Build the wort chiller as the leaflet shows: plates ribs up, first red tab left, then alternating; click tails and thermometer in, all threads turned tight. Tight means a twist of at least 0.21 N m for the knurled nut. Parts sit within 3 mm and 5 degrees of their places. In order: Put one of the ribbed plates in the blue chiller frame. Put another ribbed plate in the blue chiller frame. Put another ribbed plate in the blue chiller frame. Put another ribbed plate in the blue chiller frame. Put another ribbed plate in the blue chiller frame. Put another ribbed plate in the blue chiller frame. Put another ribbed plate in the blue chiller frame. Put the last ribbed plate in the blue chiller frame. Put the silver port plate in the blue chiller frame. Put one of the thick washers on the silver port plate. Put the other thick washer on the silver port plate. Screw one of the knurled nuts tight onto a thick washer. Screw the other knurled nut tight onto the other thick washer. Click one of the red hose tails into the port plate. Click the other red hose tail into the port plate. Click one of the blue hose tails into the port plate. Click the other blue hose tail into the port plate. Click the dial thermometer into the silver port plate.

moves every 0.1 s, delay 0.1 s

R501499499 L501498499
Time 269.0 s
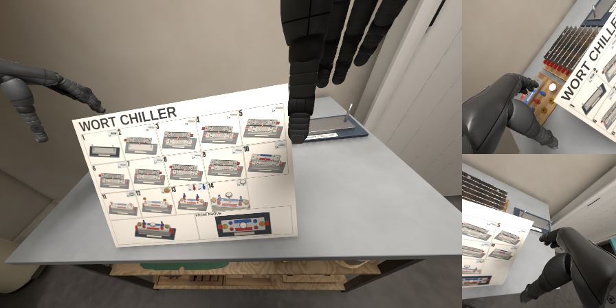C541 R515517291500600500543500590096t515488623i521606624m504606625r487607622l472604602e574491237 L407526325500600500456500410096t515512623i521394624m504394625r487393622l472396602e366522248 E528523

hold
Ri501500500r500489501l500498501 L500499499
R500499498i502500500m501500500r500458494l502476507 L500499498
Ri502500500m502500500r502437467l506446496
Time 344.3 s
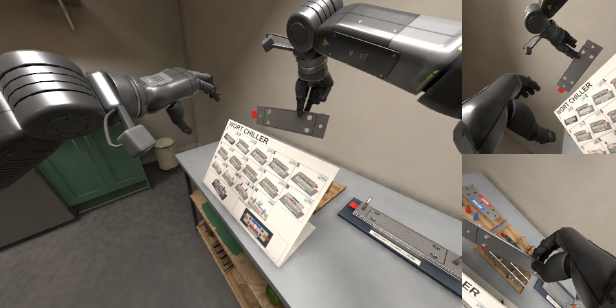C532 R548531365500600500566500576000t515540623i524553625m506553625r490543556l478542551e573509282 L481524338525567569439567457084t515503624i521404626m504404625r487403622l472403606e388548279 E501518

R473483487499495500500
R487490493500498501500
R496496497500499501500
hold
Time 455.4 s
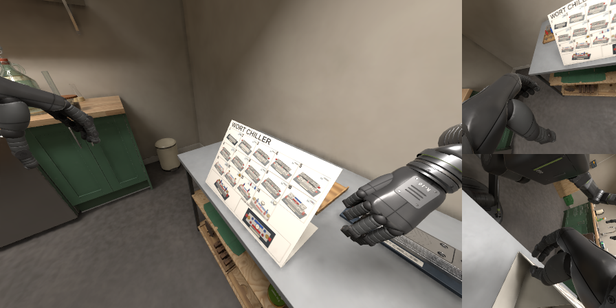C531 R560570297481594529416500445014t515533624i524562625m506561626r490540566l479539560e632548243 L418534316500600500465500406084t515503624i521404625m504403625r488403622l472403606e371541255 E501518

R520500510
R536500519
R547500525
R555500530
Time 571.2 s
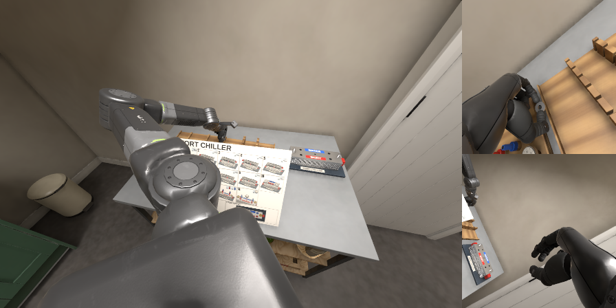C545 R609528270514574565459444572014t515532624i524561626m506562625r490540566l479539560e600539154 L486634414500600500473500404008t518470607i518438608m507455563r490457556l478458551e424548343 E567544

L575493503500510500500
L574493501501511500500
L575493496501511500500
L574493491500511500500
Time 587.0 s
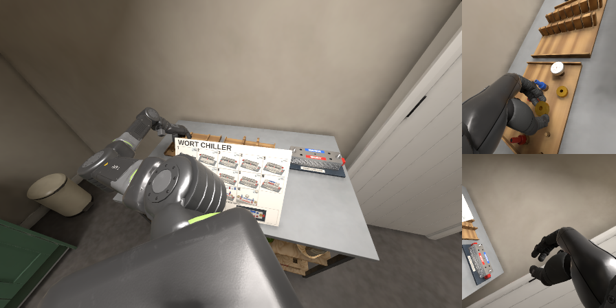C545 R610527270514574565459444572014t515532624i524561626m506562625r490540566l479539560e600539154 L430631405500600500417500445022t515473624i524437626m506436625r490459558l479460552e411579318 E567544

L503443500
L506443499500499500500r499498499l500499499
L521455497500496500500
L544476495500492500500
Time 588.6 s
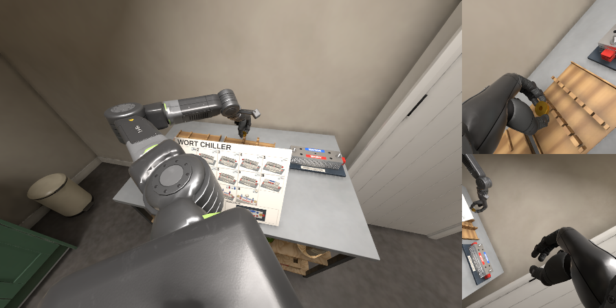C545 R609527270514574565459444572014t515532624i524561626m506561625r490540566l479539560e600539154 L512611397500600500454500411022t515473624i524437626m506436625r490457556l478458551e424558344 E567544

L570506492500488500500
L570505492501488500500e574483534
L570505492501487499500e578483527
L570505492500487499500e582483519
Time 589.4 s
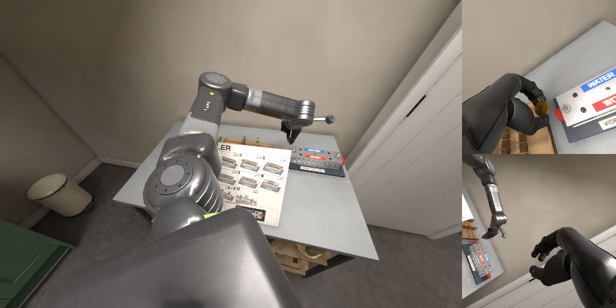C545 R609528270514574565460444572014t515532624i524561626m506562625r490540566l479539560e599539154 L567619392500600499486499401022t515473624i524437625m506436625r490457556l478458551e483548365 E567544

L509517498501498499500
hold
hold
L500498499
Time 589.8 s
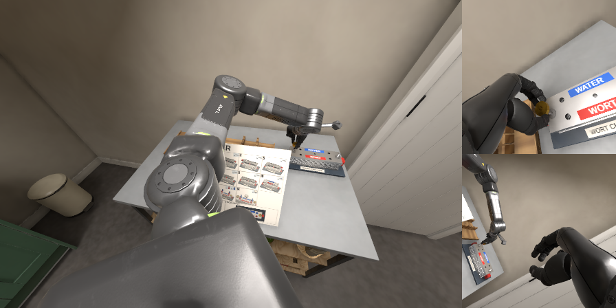C545 R609528270514574565459444572014t515532624i524561626m506561625r490540566l479539560e599539154 L571625391501600500489500401022t515473624i524437625m506436625r490457556l478458551e493550364 E567544

Lt503482495
L500499498
L499500498501500499500
L498502498501500498500
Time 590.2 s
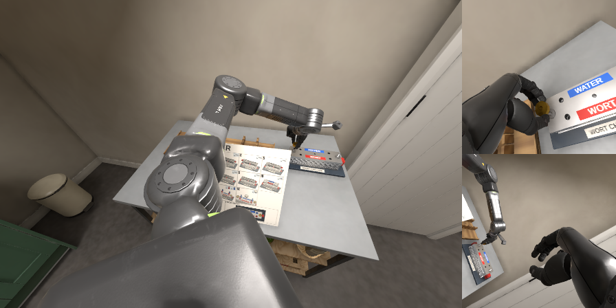C545 R609528270514574565460444572014t515532624i524561626m506561625r490540566l479539560e599539154 L572625391501600500489500401022t516473624i524437626m506436625r490457556l478458551e493550364 E567544

L499504498
L499504499
L500503499
hold
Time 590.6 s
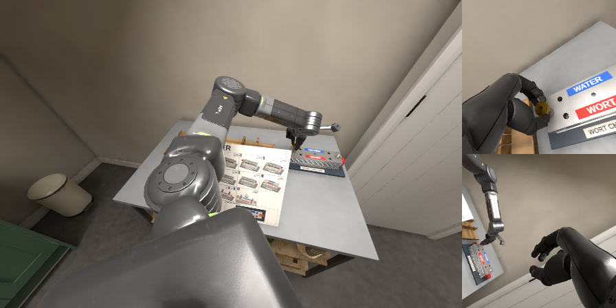C545 R609528270514574565459444572014t515532624i524561626m506562625r490540566l479539560e599539154 L572627391502600501489501401022t516473624i524437626m506436625r490457556l478458551e493551364 E567544

L500501498
hold
L499501499
hold
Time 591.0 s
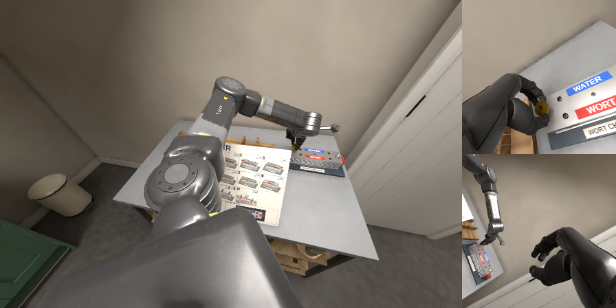C545 R609528270514574565459444572014t515532624i524561626m506561625r490540566l479539560e600539154 L572627391502600501489501401022t516473624i524436626m506436625r490457556l478458551e493552364 E567544

hold
hold
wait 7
L499501499500503500500
L499501499500517500500
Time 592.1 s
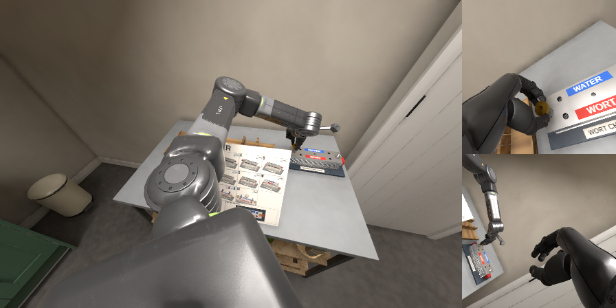C545 R609528270514574565460444572014t515532624i524561626m506562625r490540566l479539560e600539155 L572627391503600501488501401022t516473624i524436625m506436625r490457556l478458551e493552364 E567544

L499501499501533501500
L498501499501543501500
L498501499501543500500
L498500499501528499500
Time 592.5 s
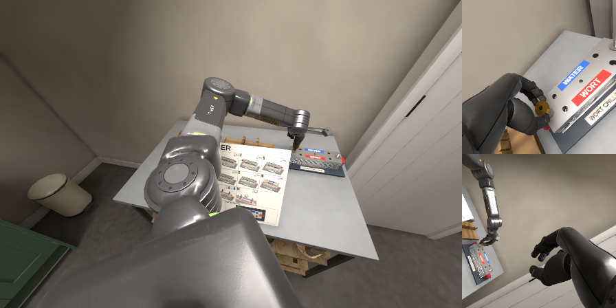C545 R609528270514574565459444572014t515532624i524561626m506561625r490540566l479539560e600539155 L572627391502600500447501415022t517473624i524436626m506436625r490457556l478458551e485552365 E567544

L498500499501512499500
hold
L499501499
hold
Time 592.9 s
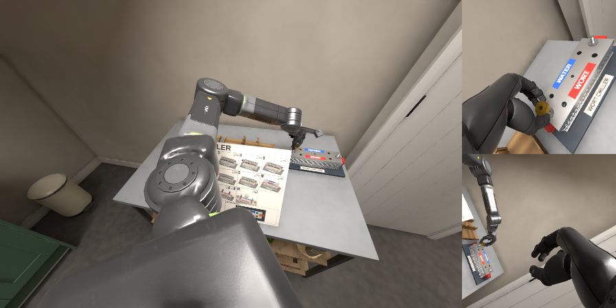C545 R609528270514574565460444572014t515532624i524561626m506561625r490540566l479539560e600539154 L572627391503600501433503426022t517473624i524436626m506436625r490457556l478458551e480552365 E567544

L499498499500497500500t500482495i498510497m500507498
L499497499500493500500
L498497499500482500500
L498498499500467500500
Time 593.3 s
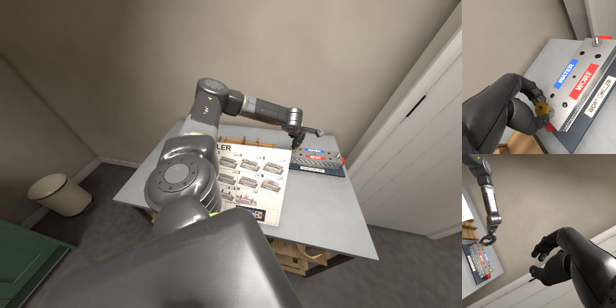C545 R609528270514574565460444572014t515532624i524561626m506561625r490540566l479539560e600539154 L572627391503600501438502422022t515473624i524436626m506436626r490457556l478458551e480552365 E567544

L499498498500460500500
L499498498500463500500e530499497
L499497498500475500500
L499497499500488500500t503482495m500509496
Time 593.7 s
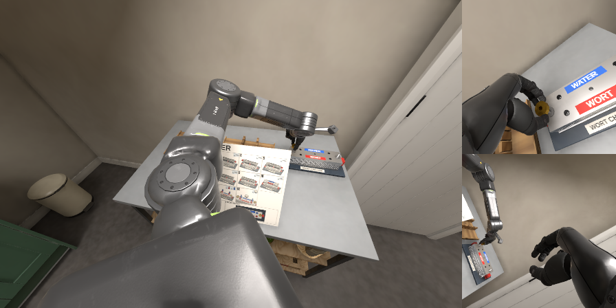C545 R609528270514574565460444572014t515532624i524561626m506561625r490540566l479539560e599539154 L571627391503600501483502401022t514473624i524436626m506436626r490457556l478458551e489553364 E567544

hold
hold
hold
hold
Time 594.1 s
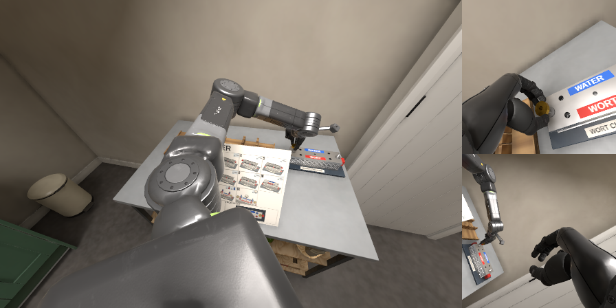C545 R609528270514574565460444572014t515532624i524561626m506562625r490540566l479539560e600539154 L571627391502600501488502401022t515473624i524436626m507436625r490457556l478458551e491553364 E567544

hold
L499498498
hold
L499498498
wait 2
L500499499
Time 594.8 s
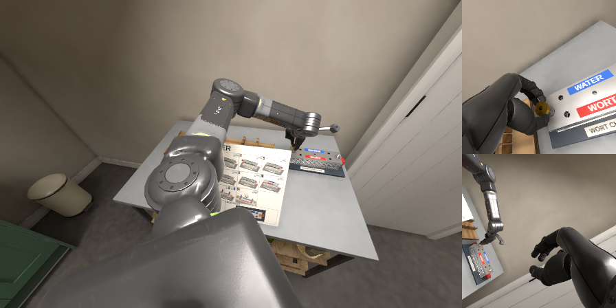C545 R609528270514574565459444572014t515532624i524561626m506561625r490540566l479539560e599539154 L571627391502600501488502401022t515473624i524436626m507436625r490457556l478458551e491553364 E567544

L500500499
L499501499
L499501499
L499501499
L499501499
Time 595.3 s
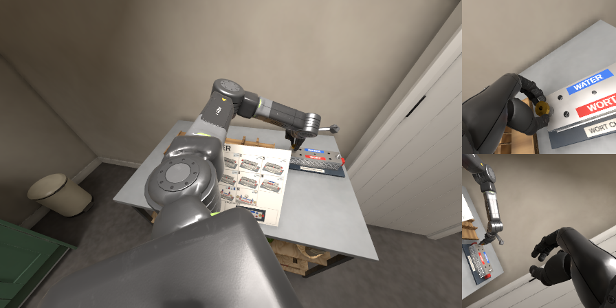C545 R609528270514574565460444572014t515532624i524561626m506562625r490540566l479539560e599539154 L571628391502600501488502401022t515473624i524436626m507436625r490457556l478458551e491553364 E567544

L499501499
L499501499
L499501498
L499501498
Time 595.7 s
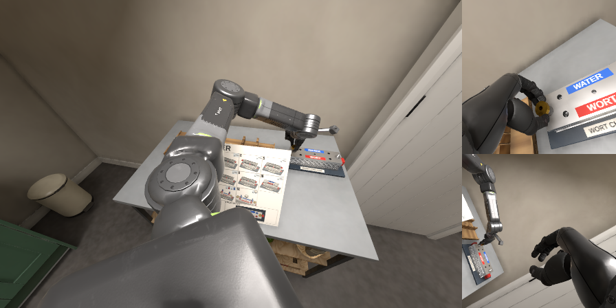C545 R609528270514574565460444572014t515532624i524561626m506562625r490540566l479539560e599539154 L571629391502600501488502401022t516473624i524436626m507436625r490457556l478458551e492553364 E567544

L500501498
L500502499
hold
L499500499
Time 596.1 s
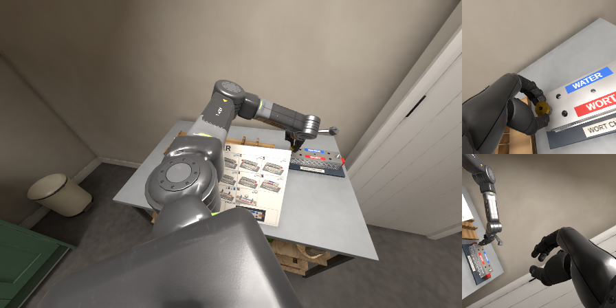C545 R609528270514574565460444572014t515532624i524561626m506561625r490540566l479539560e599539154 L571630390502600501488502401022t516473624i524436626m507436625r490457556l478458551e492554364 E567544

L499499499
L499500499
L499501499
L499501499
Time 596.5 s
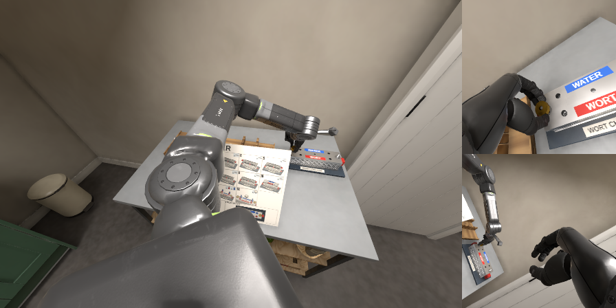C545 R609528270514574565460444572014t515532624i524561626m506561625r490540566l479539560e599539154 L571631391502600501488502401022t516473624i524436626m507436625r490457556l478458551e492554364 E567544

L499500499
L499500499
L499501499
hold
hold
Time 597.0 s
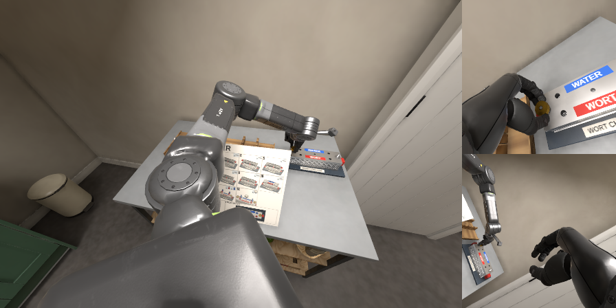C545 R609528270514574565459444572014t515532624i524561626m506561625r490540566l479539560e599539154 L571631391503600501488502401022t516473624i524436626m507436625r490457556l478458551e492554364 E567544

hold
L498501499500509501500
L498501499501526501500
L498501498501539501500
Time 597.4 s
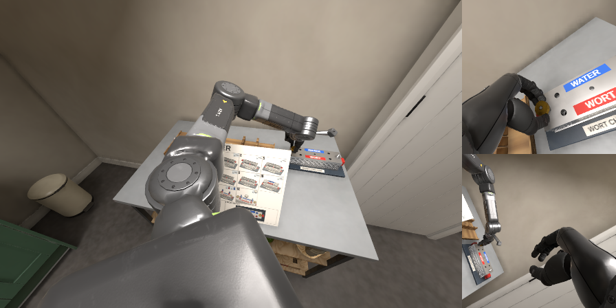C545 R609528270514574565460444572014t515532624i524561626m506561625r490540566l479539560e599539155 L571631391502600501480502402022t516473624i524436626m507436625r490457556l478458551e492555364 E567544

L498501498501545501500
L498500498500536500500
L498500498500520500500
hold
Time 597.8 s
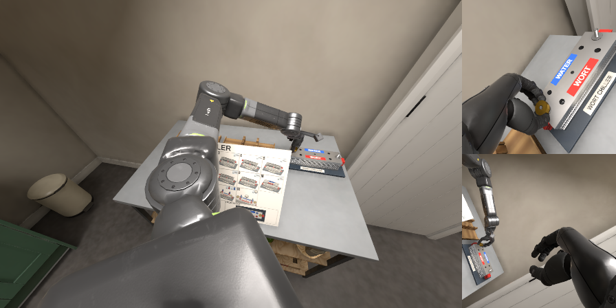C545 R609528270514574565459444572014t515532624i524561626m506561625r490540566l479539560e600539154 L571631391502600501434502425022t517472624i524435626m507436625r490457556l478458551e481554365 E567544

hold
hold
L500499486500497501500t501487497i498508498m499507498
L502499474499494502500t500496499i499503499m500502499
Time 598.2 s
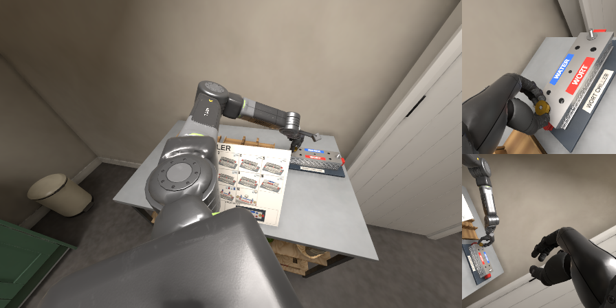C545 R609528270514574565460444572014t515532624i524561626m506561625r490540566l479539560e599539154 L571631391502600501433502426022t517472624i524435626m507435625r490457556l478458551e480554365 E567544

L502499466498492501500t501502500i500501499m500501499
L497500467499492501500t500507501i500499500m501507498
L489501477499492501500t500507501m499511497
L485500489500491501500t500505501i500496501m499507498e499498500
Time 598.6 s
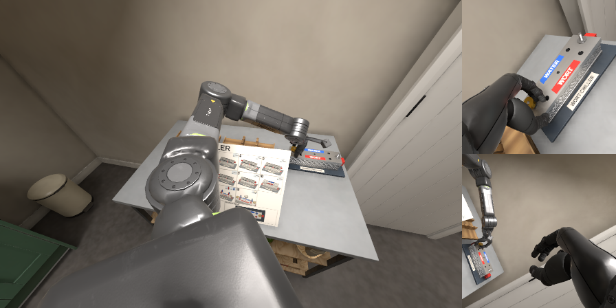C545 R609528270514574565460444572014t515532624i524561626m506561625r490540566l479539560e599539154 L571631380501600501441501419026t516472624i524434626m508428627r490457556l478458551e481555365 E567544

L484500501500491500500t500507500i500493500m499497499r500501501l500501501
L483501509500491501500t499506500i500492499m499492499r500501502
L483502513499491501500m498492500r500502506l501502505
L484501515499491501500i500498500m498489502r500501504l501501504
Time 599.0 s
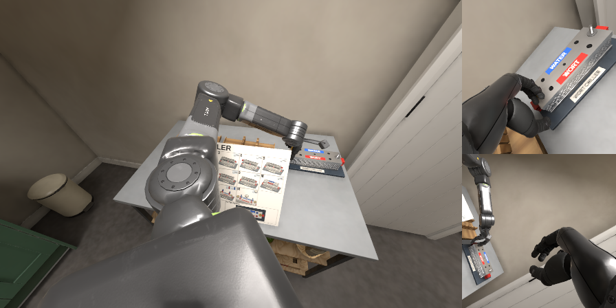C545 R609528270514574565459444572014t515532624i524561626m506561625r490540566l479539560e600539155 L566631380500600501450501413035t516480624i524427625m507432623r490458557l478459552e480554366 E567544

L490501518499491500500m499491502r500501507
L497501520500491500500i500494501m500499500l500500502
L506501518500491500500i500490501m501503500
L514500512500491500500i501488501r500500502l500500502
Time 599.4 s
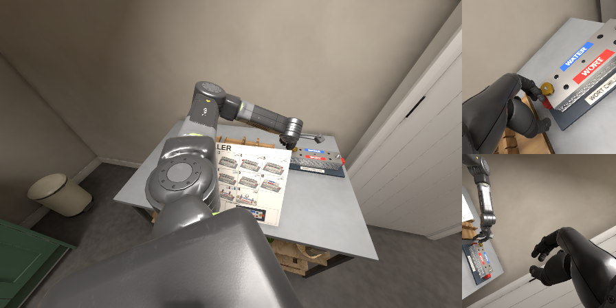C545 R609528270514574565459444572014t515532624i524561626m506562625r490540566l479539560e600539155 L563631387500600501461501408038t516480624i523433624m506423625r490460565l478460556e478554365 E567544

L520500501500491500500i501489501
L523499492500492500500i501494501l501500502
L523498487500492500500e531499497
L522497486500492500500i500502500
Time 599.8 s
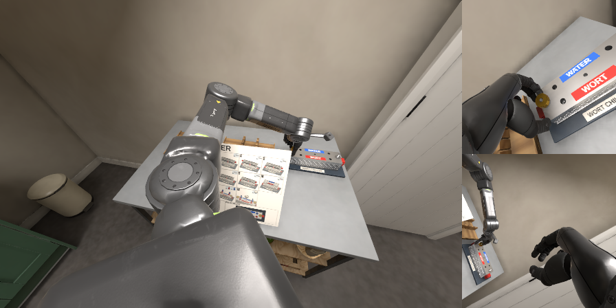C545 R609528270514574565460444572014t515532624i524561626m506562625r490540566l479539560e599539154 L569632387500600500473500404044t516481624i524419626m506424625r490460566l478461558e486555364 E567544

L519497482500492500500i500505500l500500501
L513498478500492500500i500505500m501509499
L503499478500492500500i500504500m500514498
L493499483500492500500m499516497
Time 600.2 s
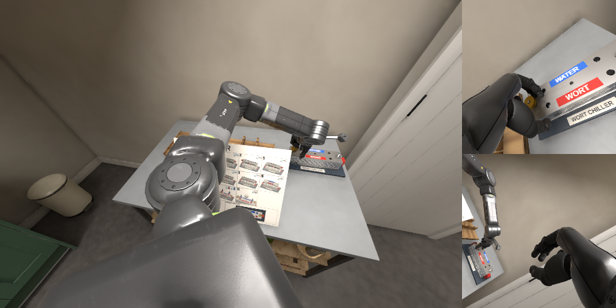C545 R609527270514574565460444572014t515532624i524561626m506562625r490540566l479539560e599539154 L576631381500600500484500401045t515481624i524424626m508416627r490460566l478461559e496555363 E567544

L484499492500492500500m498513497
L480499500500491500500m499505499
L478501504500491501500m499499500
L480501506499491501500m499496501
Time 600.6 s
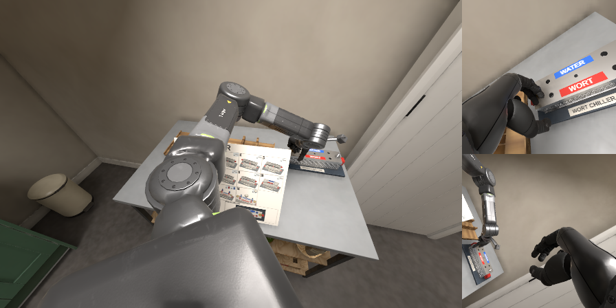C545 R609527270514574566459444572014t515532624i524561626m506561625r490540566l479539560e599539155 L571631379501600501495501400036t515481624i524426626m506433623r490460566l478461559e496555364 E567544

L483501512499491501500m499496501
L488501518500491500500m500496501
L496501520500491500500i500491501m501496501
L504501518500491500500i501486501e511499498
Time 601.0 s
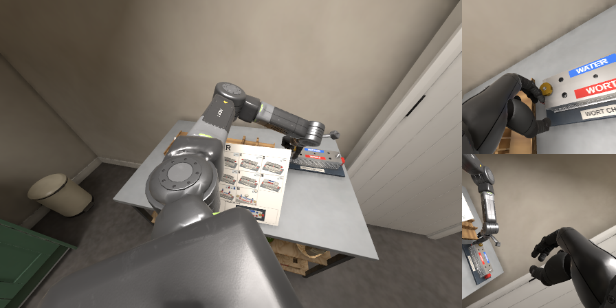C545 R609527270514574566459444572014t515532624i524561626m506561625r490540566l479539560e600539155 L565631383500600501506501400034t515480624i522436624m506427625r490460566l478461559e493555365 E567544

L516500511500491500500i502485501e523499495
L524499504500492500500i502490500e528501493
L526498499500492500500i501496500e531503491
L524498497500492500500i500501500e530504490
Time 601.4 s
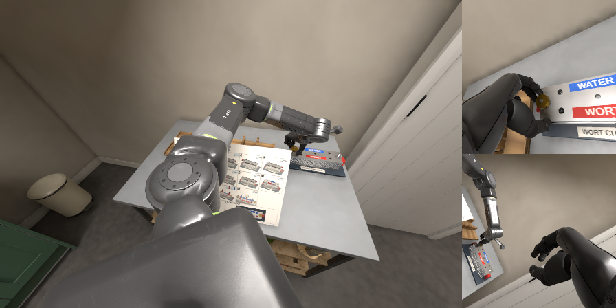C545 R609527270514574565460444572014t515532624i524561626m506562625r490540566l479539560e599539154 L571631387500600500519500402044t515480624i524419625m506424625r490460566l478461559e500555362 E567544

L523497492500492499500i500505500e529503489
L519498486500492499500i500506500m500508499
L512498481500492499500i500505500m500512498
L502499481500492500500m499516497
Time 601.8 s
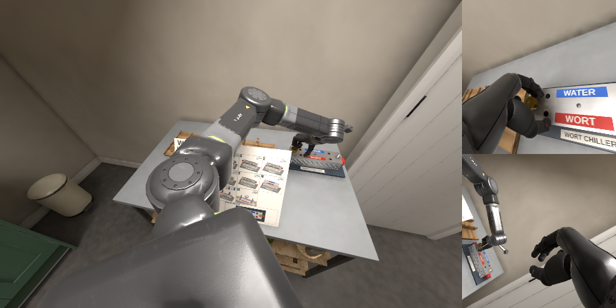C545 R609528270514574565460444572014t515532624i524561626m506561625r490540566l479539560e599539154 L579632385500600500530500405046t515481624i524424625m508415627r490460566l478461559e511557358 E567544

L489499485500492501500m497516497
L481499491500491500500m498506499
L478500495500491500500m499500500
L479501497500491500500m500496501
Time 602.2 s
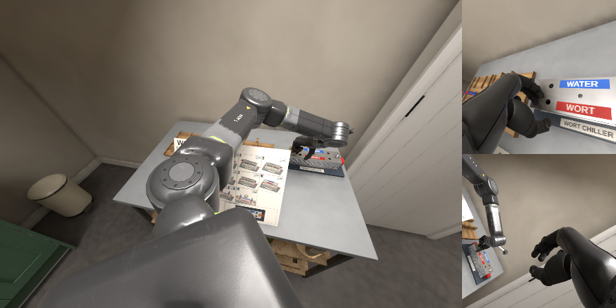C545 R609528270514574566459444572014t515532624i524561626m506561625r490540566l479539560e599539155 L576631380500600501541500409036t515481624i524426625m506433623r490460566l478461559e511558359 E567544

L480501503500491500500m500495501
L482501511499491500500i499495501m500495501
L488501517499491500500i500492501
L496501520500491500500i500488502
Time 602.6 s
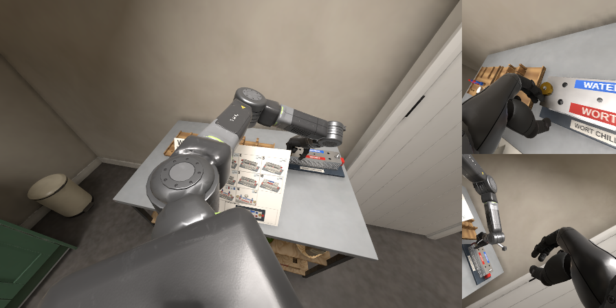C545 R609528270514574566460444572014t515532624i524561626m506561625r490540566l479539560e599539155 L569631381500600500551500414035t515480624i522434624m506427625r490460566l478461559e507558360 E567544

L508500518500492500500i502486502
L517499514500493500500i502491501e524501490
L514499506500495500500
L506497501i501501500
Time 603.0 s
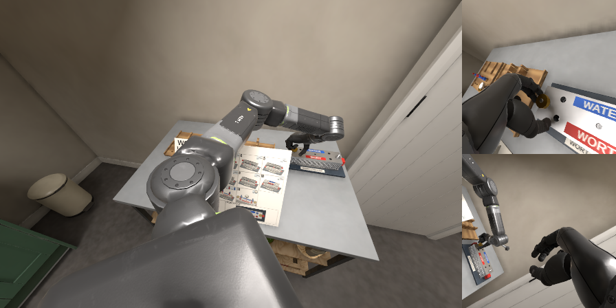C545 R609528270514574565460444572014t515532624i524561626m506562625r490540566l479539560e599539154 L573632387500600500560500420043t515480624i524419626m506425625r490460566l478461559e512559357 E567544

Li500504500m501502500
Li500506500
Li499506500m501504500
L505499501i499507499
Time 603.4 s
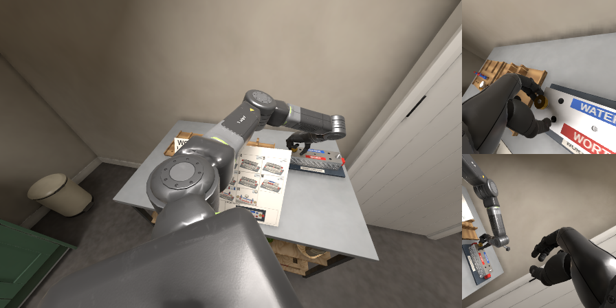C545 R609528270514574565459444572014t515532624i524561626m506562625r490540566l479539560e600539154 L573632387500600500561500421043t515481624i525421626m506423626r490460566l478461559e514559357 E567544

L513498504i499507499m501504499
L520498502i499507499
L524498495m501507498
L520499487i500499500m501511498
